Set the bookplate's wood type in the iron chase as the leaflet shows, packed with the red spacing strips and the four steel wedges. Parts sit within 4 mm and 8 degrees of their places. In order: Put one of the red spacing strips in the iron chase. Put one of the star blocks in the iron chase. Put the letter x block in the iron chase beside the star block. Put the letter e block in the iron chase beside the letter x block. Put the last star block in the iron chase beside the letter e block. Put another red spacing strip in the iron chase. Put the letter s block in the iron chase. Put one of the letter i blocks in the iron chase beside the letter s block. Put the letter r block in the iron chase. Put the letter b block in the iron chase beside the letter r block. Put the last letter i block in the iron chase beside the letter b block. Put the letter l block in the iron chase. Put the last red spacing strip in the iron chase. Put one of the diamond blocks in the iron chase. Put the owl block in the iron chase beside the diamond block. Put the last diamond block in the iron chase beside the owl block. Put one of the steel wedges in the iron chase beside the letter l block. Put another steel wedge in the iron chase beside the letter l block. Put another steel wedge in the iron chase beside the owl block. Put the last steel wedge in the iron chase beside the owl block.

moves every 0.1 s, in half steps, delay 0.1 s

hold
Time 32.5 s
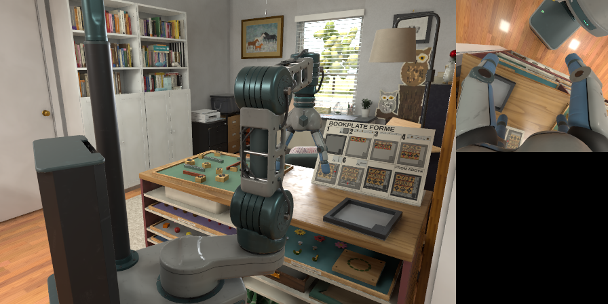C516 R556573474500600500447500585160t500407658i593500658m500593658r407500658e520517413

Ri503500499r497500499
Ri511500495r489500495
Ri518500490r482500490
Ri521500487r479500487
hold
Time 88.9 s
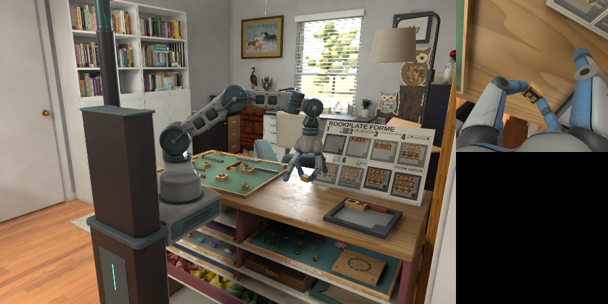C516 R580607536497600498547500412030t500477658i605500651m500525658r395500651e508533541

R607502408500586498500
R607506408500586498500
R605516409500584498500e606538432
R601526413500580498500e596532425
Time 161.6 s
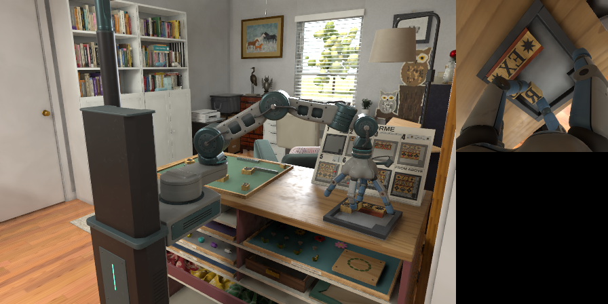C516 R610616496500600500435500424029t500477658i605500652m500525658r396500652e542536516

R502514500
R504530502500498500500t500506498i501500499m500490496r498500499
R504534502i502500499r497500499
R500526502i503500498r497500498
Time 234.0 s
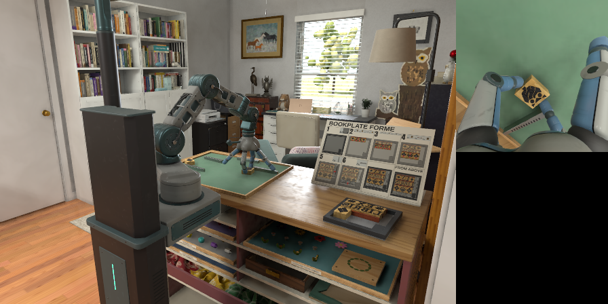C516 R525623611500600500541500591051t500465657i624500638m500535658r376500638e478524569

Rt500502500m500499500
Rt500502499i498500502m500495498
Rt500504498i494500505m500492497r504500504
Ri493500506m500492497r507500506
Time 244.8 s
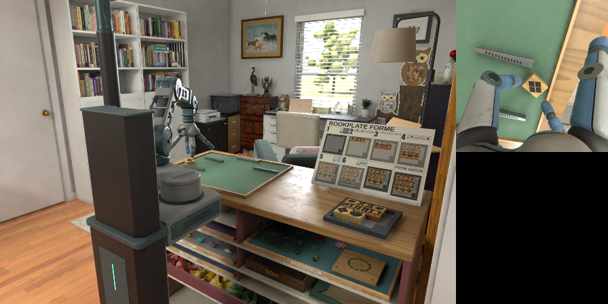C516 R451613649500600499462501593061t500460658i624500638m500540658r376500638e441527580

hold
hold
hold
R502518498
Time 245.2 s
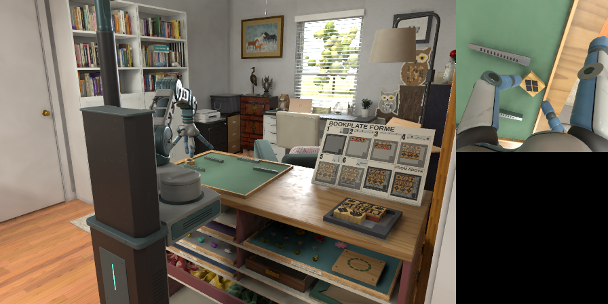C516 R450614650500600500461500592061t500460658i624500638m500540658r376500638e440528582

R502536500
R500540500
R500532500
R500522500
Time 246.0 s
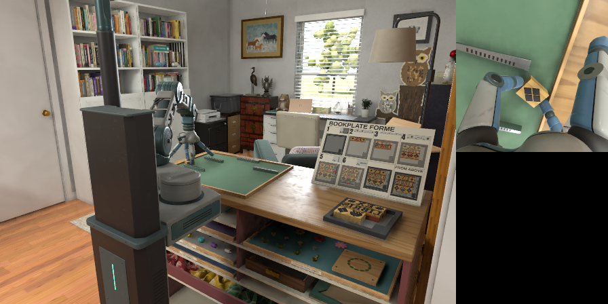C516 R450623650500600500461500592051t500465658i624500638m500535658r376500638e441531584

Rt500506500m500494500
Rt500502499m500498499
Rt500504498i498500502m500493497r502500501
Rt500505497i495500505m500492496r505500505
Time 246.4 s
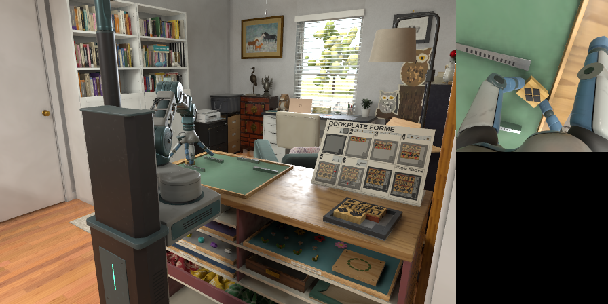C516 R450623650500600500461500592047t500468658i624500638m500534658r376500638e441531584

Rt500506498i493500506m500491497r507500506
Ri493500506r507500505
Ri494500505r507500505
Ri495500504r507500505
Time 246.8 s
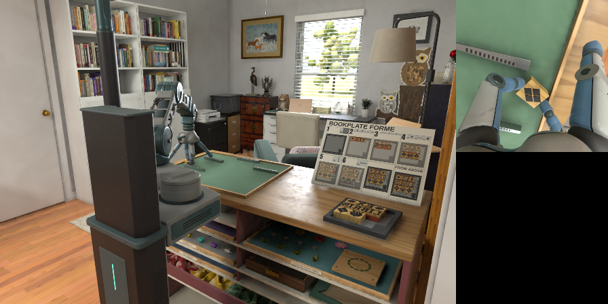C516 R450623650500600500461500592046t500468657i617500644m500533657r384500644e441531584

Ri497500502r507500505
R500496500r507500504
R500478498r507500504
R502456498i497500502
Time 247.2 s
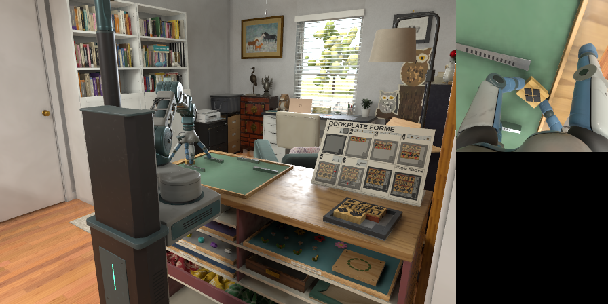C516 R450622650500600500461500592046t500469657i613500647m500533657r392500650e441531584

R509434490500502500500i495500503
R519426481500504500500
R536446462500508500500i496500502
R555472443500510500500i496500502
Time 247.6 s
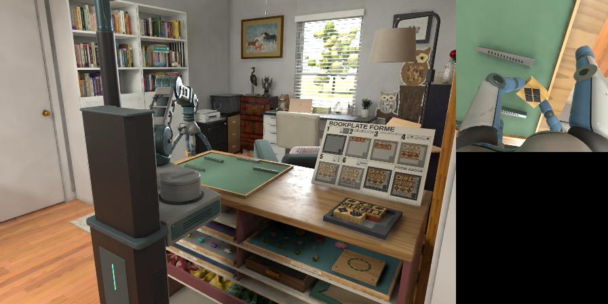C516 R453609647500600501463500593046t500469657i608500650m500533657r395500652e441525579

R572490424500514500500e515470445
R587496409498516500500
R596498397498518500500
R600500395498520500500
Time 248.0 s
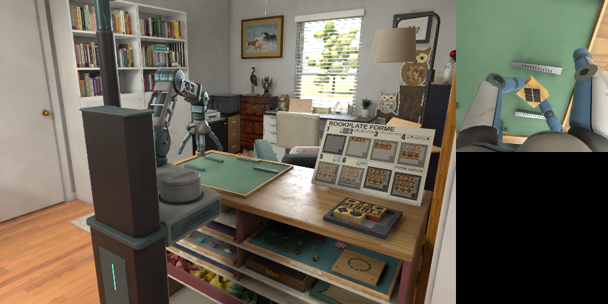C516 R469607630500600501473499596046t500469657i605500652m500533657r395500652e445518568

R598500395498520500500
R598500395498520500500
R600500395498520500500
R600498397498520500500e526492463
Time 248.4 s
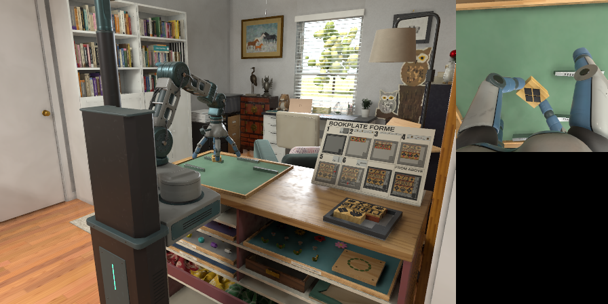C516 R490607608500600501488499599046t500469657i605500652m500533657r395500652e451512556

R600498397498518500500
R598500395498518498500
R600500395498520498500
R600500397498520500500
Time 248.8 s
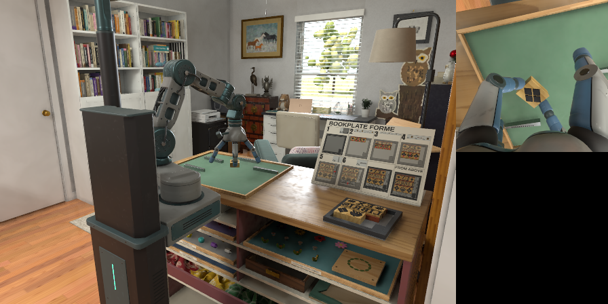C516 R512607586500600501501499600046t500469657i605500652m500533657r395500652e457510549

R598500397498520500500
R600500395500520500500
R598500395500520500500e563514481
R598500395498520500500e567518482
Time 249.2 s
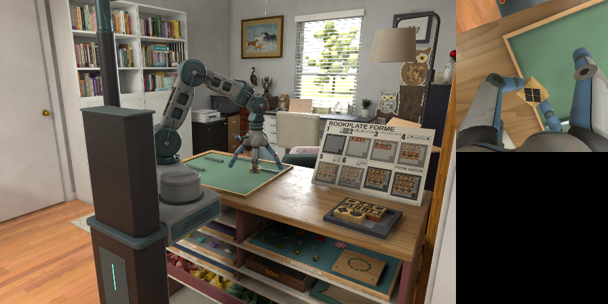C516 R533607564499600501516499599046t500469657i605500652m500533657r395500652e469510546

R598500397498520498500e573520480
R600500397500520498500
R600500395500520498500
R600500395498518498500
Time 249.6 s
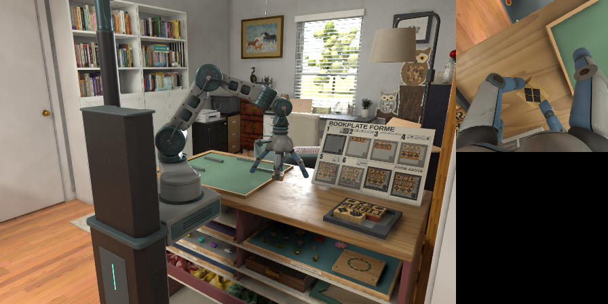C516 R554607542499600501530499595046t500469657i605500652m500533657r395500652e485514541

R600500397498518498500
R598500397500520500500
R598500395500520500500
R600500395500520498500e595542449
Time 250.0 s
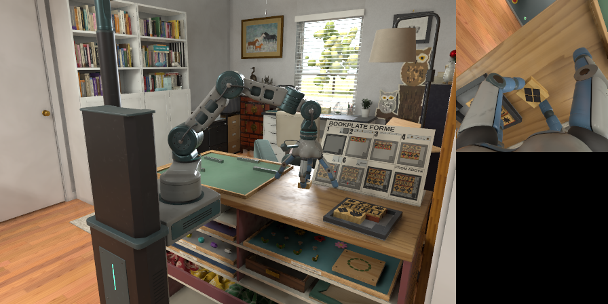C516 R575607520499600500543500590046t500469657i605500652m500533657r395500652e505520534

R598502397500520498500e595548445
R598506397500518498500e600550437
R598516397498518498500e600550435
R593526401498518498500e594554433
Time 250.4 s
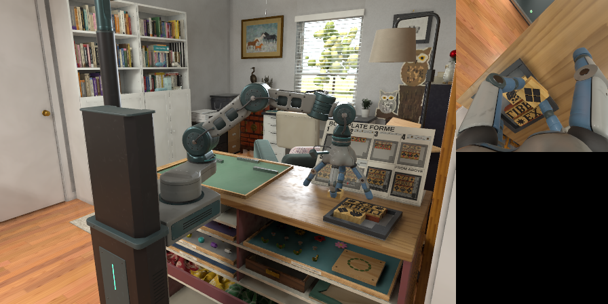C516 R596608498499600500555500583046t500469657i605500652m500533657r395500652e527530522

R579532416500516498500e578554436
R564532433500512496500
R542526456500508496500
R527520475500506498500
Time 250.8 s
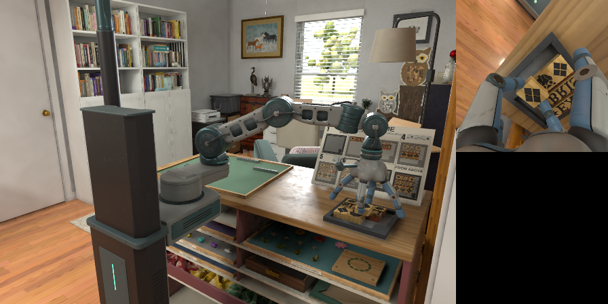C516 R612614481499600500564500577046t500469657i605500652m500533657r395500652e544541509

R513510491
hold
hold
hold
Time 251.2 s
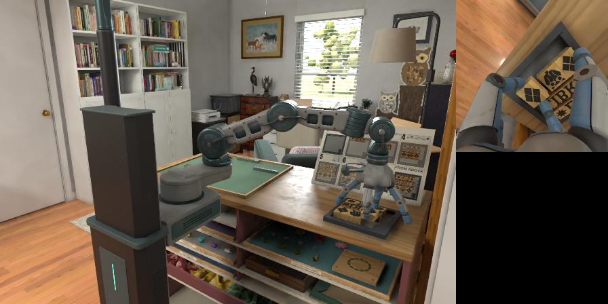C516 R614616479500600500565500576046t500469657i605500652m500533657r395500652e548544506

hold
hold
R500510500t500504499
R500520498i501500500m500492498r499500500
R498518502i502500499r498500499
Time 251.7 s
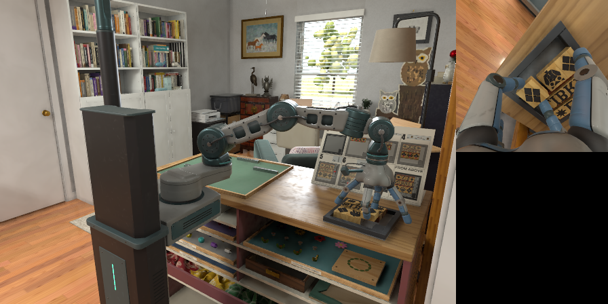C516 R614617479500600500565500576046t500468657i605500652m500533657r395500652e548544506

R496510504t500504499i502500499m500493498r497500498
Ri503500498r497500498
R500502500r497500498
R500508500
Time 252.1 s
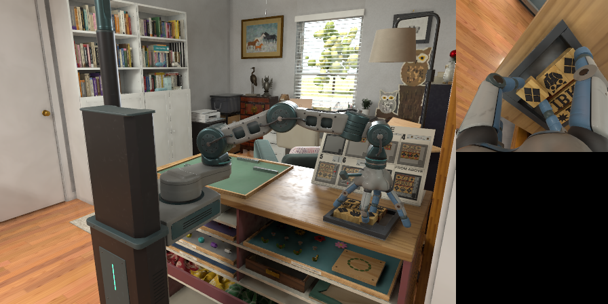C516 R614620479500600500565500576046t500468658i607500651m500533658r393500650e548545506

R500514500i502500499r498500499
R500516500r498500499
R500514500
Ri501500499
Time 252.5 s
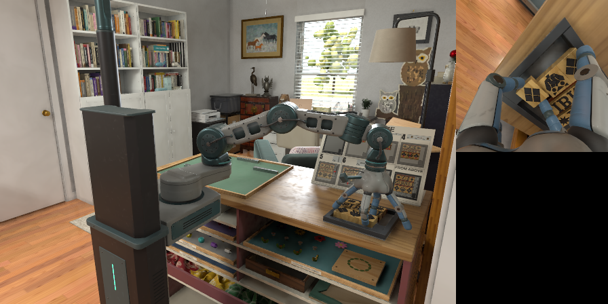C516 R614622479500600500565500576046t500468658i610500649m500533658r390500649e548546506

hold
hold
Rt500503499m500495498
Rt500501500m500498500
Rt500499500m500501500
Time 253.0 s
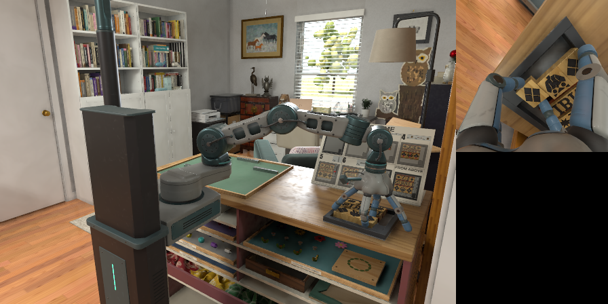C516 R614623479500600501565500576046t500468658i612500648m500533658r389500649e548546506

Rt500497500m500503500
Rt500496500m500504500
Rt500496500m500504500
Rt500496500
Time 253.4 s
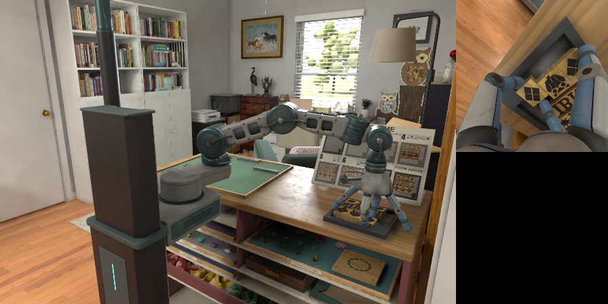C516 R614623479500600500565500576050t500466657i612500648m500535657r389500648e548546506

Rm500504500
R500502498502500498500t500496501m500505501
R500496496513500487500t500496501e477482473
R498490494525500475500t500496501m500505501
R500490500527500475500t500496501
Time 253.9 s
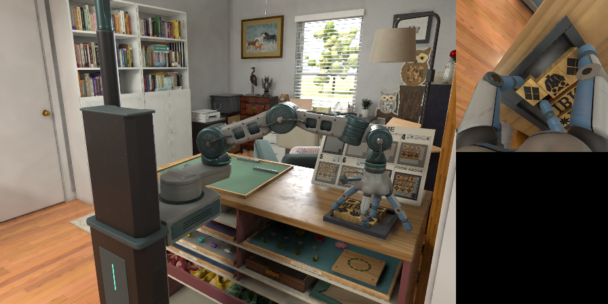C516 R614622479503600503565495576053t500464657i612500648m500537657r389500649e546545504

R506496508521500483500t500496501m500499500
R511500515513500491500
R511502515t500501500
R507500510
